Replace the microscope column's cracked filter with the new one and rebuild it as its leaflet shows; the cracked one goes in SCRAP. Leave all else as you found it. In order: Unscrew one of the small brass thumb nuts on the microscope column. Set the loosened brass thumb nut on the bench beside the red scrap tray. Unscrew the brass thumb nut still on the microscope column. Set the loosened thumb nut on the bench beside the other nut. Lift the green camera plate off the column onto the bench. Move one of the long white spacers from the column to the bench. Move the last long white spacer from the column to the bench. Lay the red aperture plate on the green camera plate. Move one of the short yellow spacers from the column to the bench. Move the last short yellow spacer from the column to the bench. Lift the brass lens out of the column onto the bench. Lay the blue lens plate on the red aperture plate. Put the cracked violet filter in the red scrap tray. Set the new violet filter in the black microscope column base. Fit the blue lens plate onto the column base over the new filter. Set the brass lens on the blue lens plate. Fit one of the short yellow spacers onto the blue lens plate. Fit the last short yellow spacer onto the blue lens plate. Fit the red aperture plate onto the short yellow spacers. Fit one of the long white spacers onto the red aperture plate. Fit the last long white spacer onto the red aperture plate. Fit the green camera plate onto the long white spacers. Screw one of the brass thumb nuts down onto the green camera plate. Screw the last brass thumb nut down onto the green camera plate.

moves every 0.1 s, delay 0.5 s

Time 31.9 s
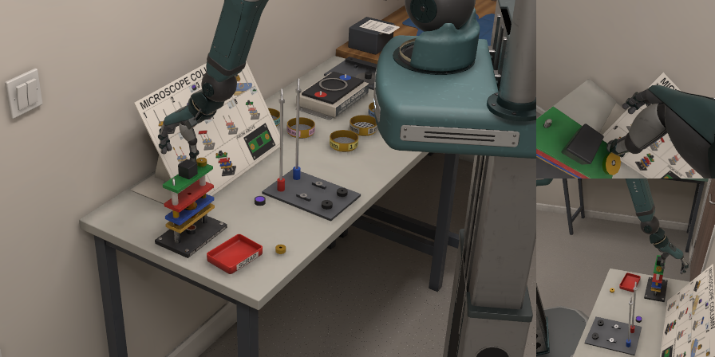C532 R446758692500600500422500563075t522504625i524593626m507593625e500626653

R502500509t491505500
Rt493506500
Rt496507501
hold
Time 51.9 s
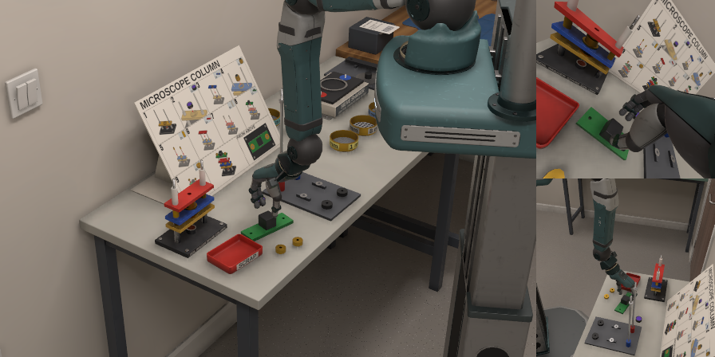C532 R494785685500600500438500578039t515520625i524574626m506573625e513641665

R455471484500490500500
R454475483500490500500
R453478482499491500500
R451479482499491500500
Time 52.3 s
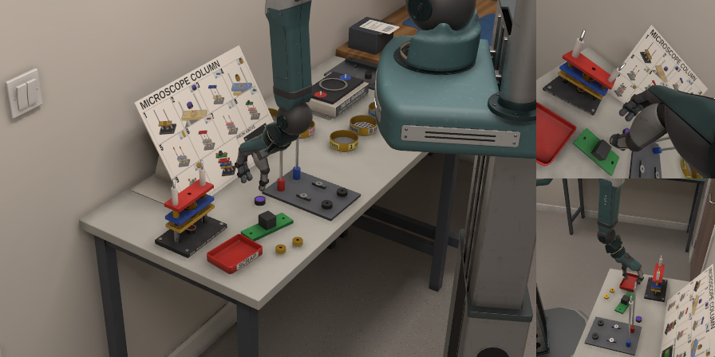C532 R481764680500600500430500571037t515521625i524573625m506573625e506624660

R451482482500491500500
R457493484500492500500
R464507486500494500500
R478527491
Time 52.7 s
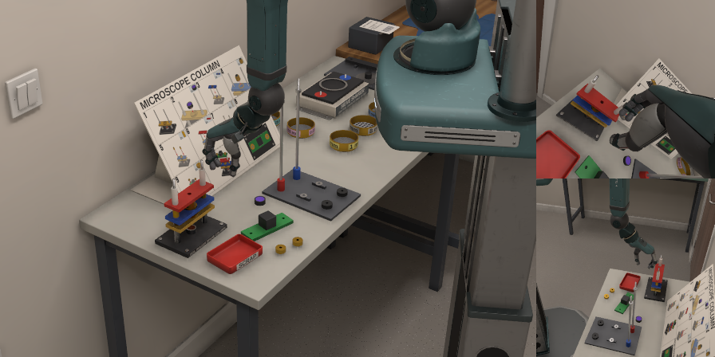C532 R463754674500600500421500561037t515521625i524573625m506573625e500614651

R490540496500499501500
R498540498
R500530499
R500516500
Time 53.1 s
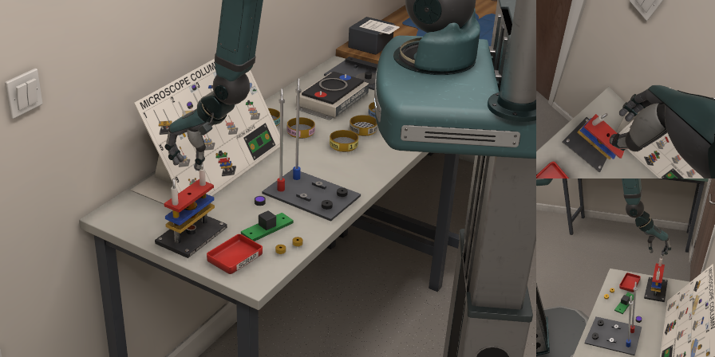C532 R447750669501600500415501552037t515521625i524573625m506573625e494614643

R501506500
R501501500
hold
Rt500506499i500496500m500495500
